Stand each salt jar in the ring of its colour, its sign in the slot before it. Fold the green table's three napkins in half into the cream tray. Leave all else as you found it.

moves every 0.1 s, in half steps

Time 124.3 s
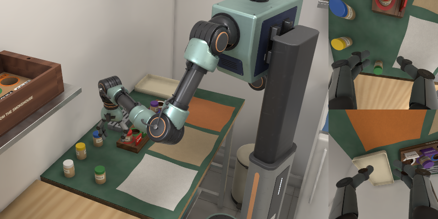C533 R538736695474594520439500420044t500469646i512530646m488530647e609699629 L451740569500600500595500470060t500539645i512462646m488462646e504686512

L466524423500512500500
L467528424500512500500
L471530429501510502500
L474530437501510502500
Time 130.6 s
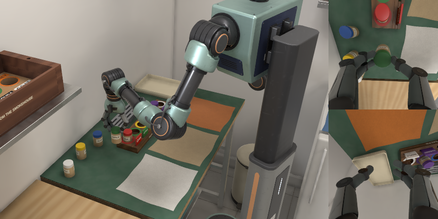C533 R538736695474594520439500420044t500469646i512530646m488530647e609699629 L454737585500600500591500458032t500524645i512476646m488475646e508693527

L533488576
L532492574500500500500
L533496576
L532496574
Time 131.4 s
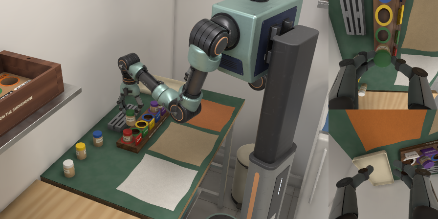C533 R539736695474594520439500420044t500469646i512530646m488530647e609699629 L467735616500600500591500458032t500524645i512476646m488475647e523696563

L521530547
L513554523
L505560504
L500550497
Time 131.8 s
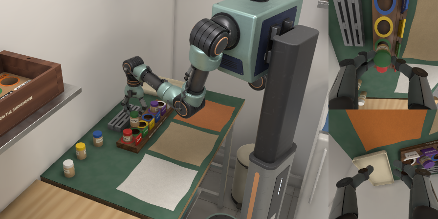C533 R539736695474594520439500420044t500469646i512530646m488530647e609699629 L470745623500600500591499458032t500524645i512476646m488475647e526695567

L500538497
L502524499
L502512499
L502506499
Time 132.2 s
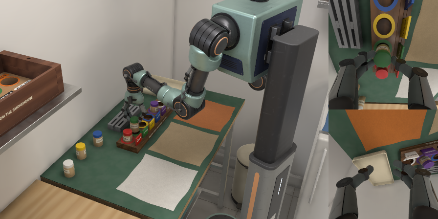C533 R539736695474594520439500420044t500469646i512530646m488530647e609699629 L470751623500600500591500458032t500524645i512476646m488475646e526696566

L502502499
L502500499
hold
L502498499
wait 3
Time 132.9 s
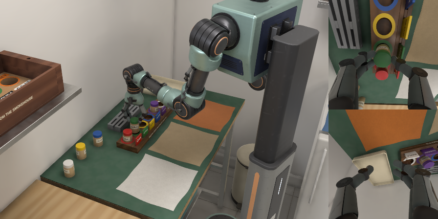C533 R539736695474594520439500420044t500469646i512530646m488530647e609699629 L470752623500600500591500458032t500524645i512476646m488475646e526696566

hold
L500498497
hold
L500496497
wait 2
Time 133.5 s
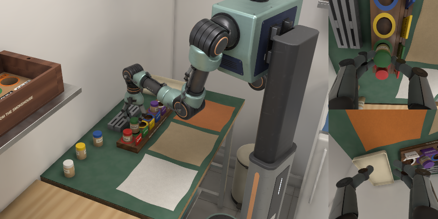C533 R539736695474594520439500420044t500469646i512530646m488530647e609699629 L470752622500600500591500458032t500524645i512476646m488475646e526696566

L502498499
hold
L502500499
L502502499
L502502499
L502502499
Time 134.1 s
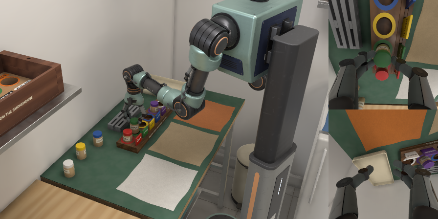C533 R539736695474594520439500420044t500469646i512530646m488530647e609699629 L470752622500600500591500458032t500524645i512476646m488475646e526696566

L502502499
L502502499
L502502499
L502504499
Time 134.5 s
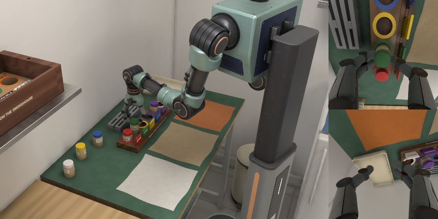C533 R539736695474594520439500420044t500469646i512530646m488530647e609699629 L470753623500600500591500458032t500524645i512476646m488475646e526696566

L502508499
L502508499
L502508499
L502508499
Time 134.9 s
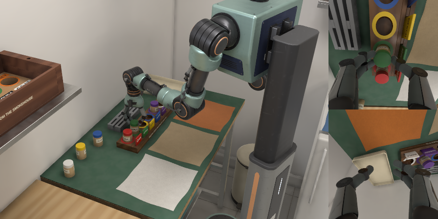C533 R539736695474594520439500420044t500469646i512530646m488530647e609699629 L470755623500600500591500458032t500524645i512476646m488475646e526696566

L502508499
L500506497
L500502497
L502502499
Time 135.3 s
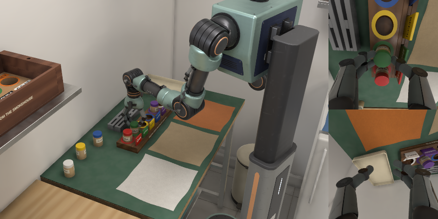C533 R539736695474594520439500420044t500469646i512530646m488530647e609699629 L470757622500600500591500458032t500524645i512476646m488475646e526696566

L502502499
L502504499
L502498499
hold
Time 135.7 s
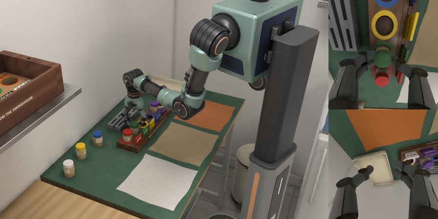C533 R539736695474594520439500420044t500469646i512530646m488530647e609699629 L470757623500600500591500458032t500525645i512476646m488476646e526696566

hold
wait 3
Lt500492498i500506499m500507499
Lt500501500i500501500m500501500
Lt500501500i500499500m500499500
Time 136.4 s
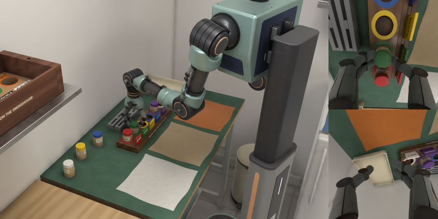C533 R539736695474594520439500420044t500469646i512530646m488530647e609699629 L470757623500600500591500458033t500526645i512476646m488475647e526696566

Lt500502500i500497500m500497500
Lt500503500i500496500m500496500
Lt500506500i500493500m500493500
Lt500506500i500494500
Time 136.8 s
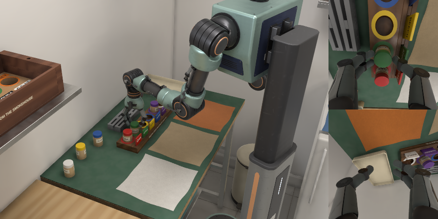C533 R539736695474594520439500420044t500469646i512530646m488530647e609699629 L470757623500600500591500458042t500530645i512472646m488471647e526696566

hold
Li500498500
hold
Li500499500
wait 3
L502494499
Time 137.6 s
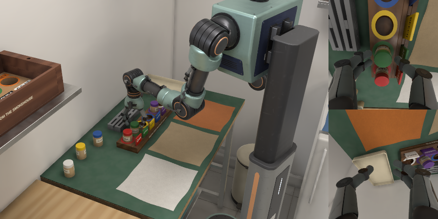C533 R539736695474594520439500420044t500469646i512530646m488530647e609699629 L470757623500600500591500458050t500534645i512467646m488467647e526696566

L502486499
L502476499
L502464499
L502462499
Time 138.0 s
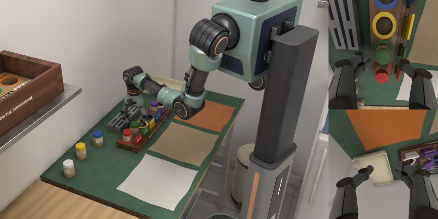C533 R539736695474594520439500420044t500469646i512530646m488530647e609699629 L470753623500600500591500458050t500534645i512467646m488467647e526696566

L502468499
L502480499
hold
hold
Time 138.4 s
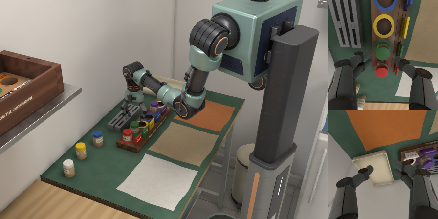C533 R539736695474594520439500420044t500469646i512530646m488530647e609699629 L470749623500600500591500458050t500534645i512467646m488467647e526696567

hold
L494496489t500505500i500495500m500495500
L484494479
L473494465
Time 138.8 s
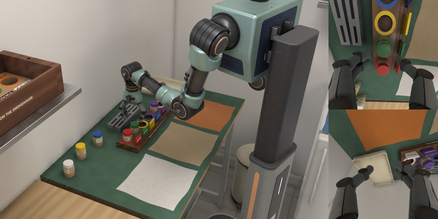C533 R539736695474594520439500420044t500469646i512530646m488530647e609699629 L468748620500600500591500458057t500538645i512463646m488464647e525696565

L462492454
L452490441
L446488436
L442488431
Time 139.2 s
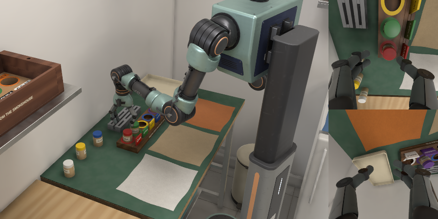C533 R539736695474594520439500420044t500469646i512530646m488530647e609699629 L457747609500600500591500458059t500539645i512463646m488463647e516696556

L445490431
L444490430
L443492433
L445494434
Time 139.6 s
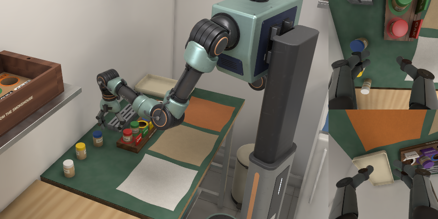C533 R539736695474594520439500420044t500469646i512530646m488530647e609699629 L445745595500600500591500458059t500539645i512463646m488463647e506694544

L442496434
L442500434
L439502433
L442506434
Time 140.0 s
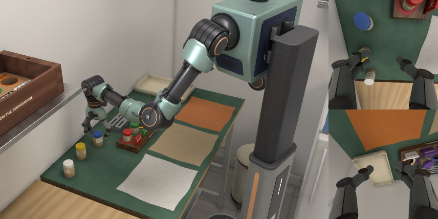C533 R538736695474594520439500420044t500469646i512530646m488530647e609699629 L432746582500600500591500458059t500539645i512463646m488463647e496689534

L443510435
L443510435
L441510437
L440510435
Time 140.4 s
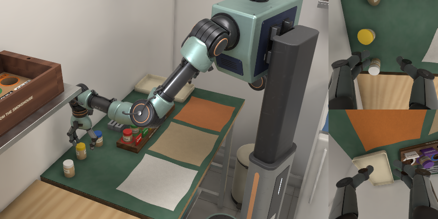C533 R538736695474594520439500420044t500469646i512530646m488530647e609699629 L420749568501600500591499458059t500539645i512463646m488463647e489683529

L443510438
L449508443
L456506453
L469504463
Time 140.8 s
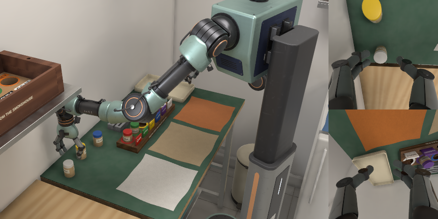C533 R538736695474594520439500420044t500469646i512530646m488530647e609699629 L409751558501600500591500458059t500539645i512463646m488463647e482677529

L481502475
L492500486
hold
hold
hold
